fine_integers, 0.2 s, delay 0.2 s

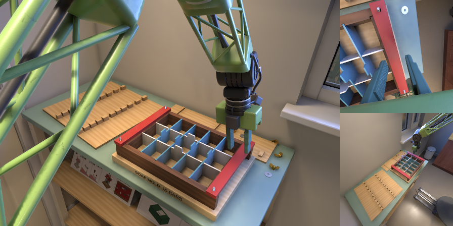R 868 -304 134, -6 -19 -98, -31 -93 19, 38. Base. Camera 256 -281 632, 80 24 -55, 31 -95 3
86814,-30427,13418,29109,-4650,-440,3803,0,0,0

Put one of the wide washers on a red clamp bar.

86833,-30496,13412,29108,-4652,-449,3803,2722,-778,-1130
